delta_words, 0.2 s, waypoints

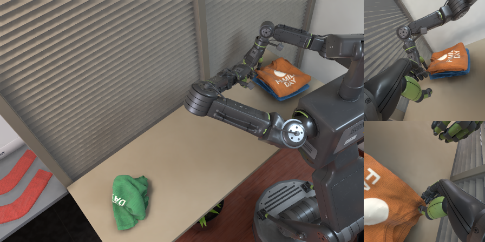R 235 1219 1214, 18 97 15, -80 24 -55, 9, tips 15 34 124, 21 59 125, 4 59 125, -12 59 122, -28 61 109. L 171 1127 1057, 27 94 23, -47 33 -82, 31, tips 14 -24 124, 21 -69 125, 4 -70 125, -13 -70 122, -28 -72 109. Base. Camera 1290, -9 79 60, 99 12 0

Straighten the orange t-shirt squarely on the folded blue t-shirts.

R up 1 tipleft 1 open 10t500494500i500506500m500506500r500505500l500506500 L right 0 cw 1 close 1t500500500i500501500m500500500r500500500l500500500 B500501500
